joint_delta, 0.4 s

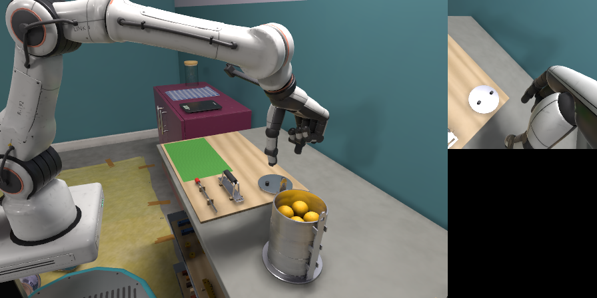R joints 24 19 81 13 66 -75, 689 -163 188, -1 0 -100, 93 36 -1, 51, tips 21 16 177, 21 114 178, 8 62 106, -14 57 93, -30 55 85. Torso joints 374. Base. Camera 348 -704 508, 27 85 -45, 95 -30 0

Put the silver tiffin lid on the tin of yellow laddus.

R399484605491289746497t500502500i500500500m500500500r500501500l500500500 B500500500
